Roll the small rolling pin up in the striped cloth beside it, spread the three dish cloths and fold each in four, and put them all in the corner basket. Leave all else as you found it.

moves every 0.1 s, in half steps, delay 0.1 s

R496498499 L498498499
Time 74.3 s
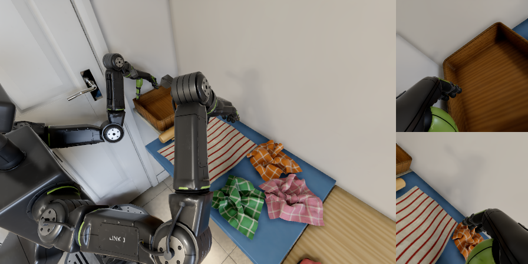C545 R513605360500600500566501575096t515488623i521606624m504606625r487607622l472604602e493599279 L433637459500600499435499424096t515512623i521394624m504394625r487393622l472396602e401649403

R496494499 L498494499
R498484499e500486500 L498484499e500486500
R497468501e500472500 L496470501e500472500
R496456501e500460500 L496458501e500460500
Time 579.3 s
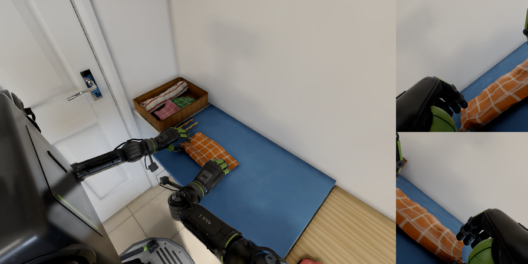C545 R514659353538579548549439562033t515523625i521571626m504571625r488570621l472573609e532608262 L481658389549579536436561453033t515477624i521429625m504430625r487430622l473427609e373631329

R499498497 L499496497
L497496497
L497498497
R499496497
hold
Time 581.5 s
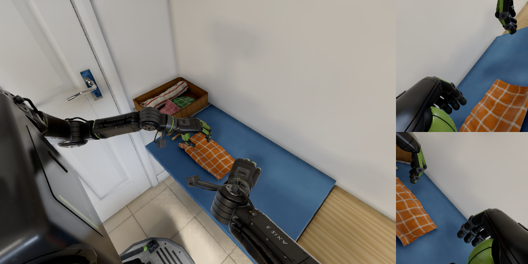C545 R532637332513596526540470587042t515519625i521576626m504576625r488576621l472577609e552574233 L500643380531595508407532484046t515484624i521422625m504423625r487423622l473420609e388616374

R519488481493492502500e504466480 L515496499496530511500
R518486483495492503500 L517498499498528512500
R519488481492494504500 L517498499498528512500
R519490481492494504500 L513498498498528512500
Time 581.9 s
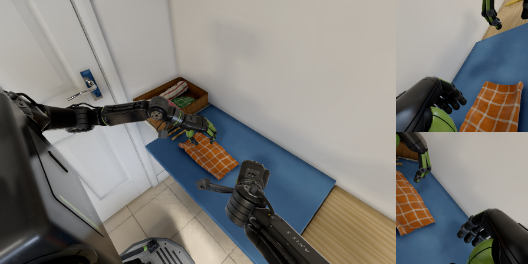C545 R536635328509597522536476590042t515519625i521576626m504576625r488576621l472577609e552568229 L504643380523597501403523504046t515484624i521422625m504423625r487423622l473420609e395609382

R518490485493494502500 L511498499498530512500
R510492488496494501500 L507502498501530509500
R505494491497496501500 L503506499504530508500
R504496493497496501500 L499508497504530508500
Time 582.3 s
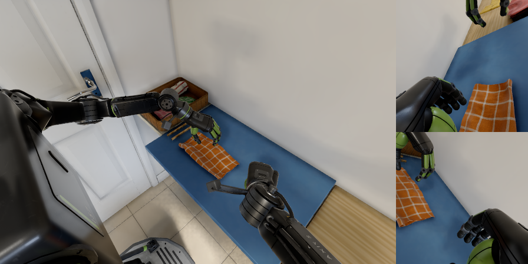C545 R539633325507598518532480593042t515519625i521576626m504576625r488576621l472577609e552564226 L506643380515599497405515526046t515484624i521422625m504423625r487423622l473420609e402605386

R504494493497496501500 L501508498504530508500
R504494493496496501500 L501508498504530508500
R504496493 L500506500504530508500
R504496493497498501500 L498508499504530508500
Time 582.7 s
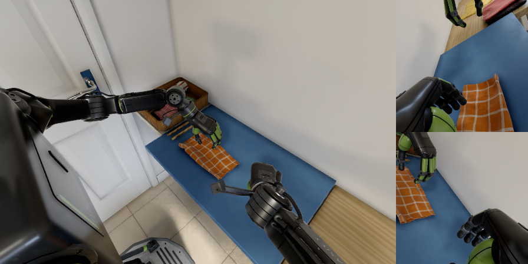C545 R540633324505599516529483594042t515519625i521576626m504576625r488576621l472577609e552562225 L506646380508600497412509547046t515484624i521422625m504423625r487423622l473420609e409603387

R504496493497498501500 L499508497504530508500
R504496495496496501500 L501506498504528506500
R502496494 L501506498503524505500
R501496496498498499500 L498506499503520505500
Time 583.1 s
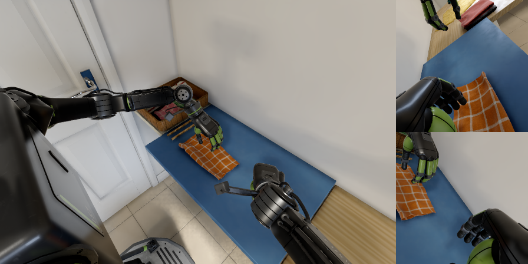C545 R542632323504599514528485595042t515519625i521576626m504576625r488576621l472577609e552560224 L506648380503600499424503565046t515484624i521422625m504423625r487423622l473420609e415601387

R501498496498498499500 L498504499503516505500
hold
hold
hold
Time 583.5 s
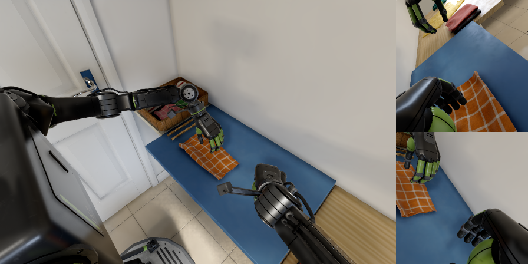C545 R542632322504599513527486595042t515519625i521576626m504576625r488576621l472577609e552559224 L506649379500600500430500572046t515484624i521422625m504423625r487423622l473420609e418601386

hold
R496496501
R494496500 L496498501
R496498501 L495500503
hold
L498498499
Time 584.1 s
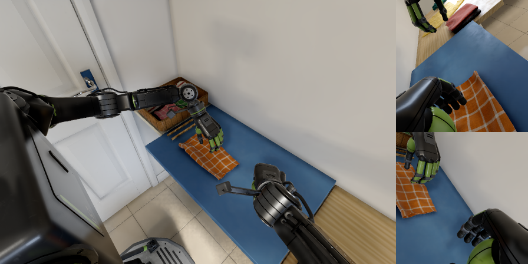C545 R542632322504599513527486595042t515519625i521576626m504576625r488576621l472577609e552559224 L506649380500600500430500572046t515484624i521422625m504423625r487423622l473420609e418601386

hold
L498500499
L498510499
L499524502500502500500
L499530502
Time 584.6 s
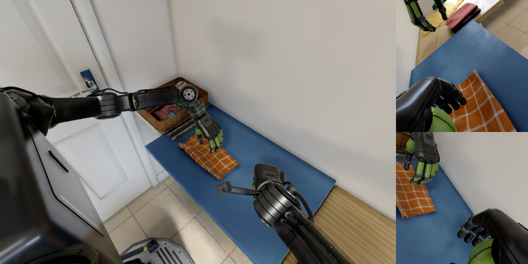C545 R542632322504599513527486595042t515519625i521576626m504576625r488576621l472577609e552559224 L506652380500600500430500572046t515484624i521422625m504423625r487423622l473420609e418602386

L499530502501502498500
L499530502
L499528502
L497516501498502499500
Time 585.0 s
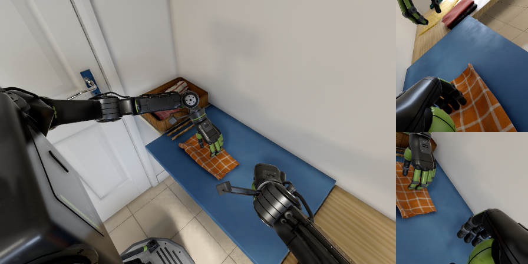C545 R542632323504599513527486595042t515519625i521576626m504576625r488576621l472577609e552559224 L506658381501600500431501572046t515484624i521422625m504423625r487423622l473420609e419603384

hold
L498498499500500500500
hold
hold
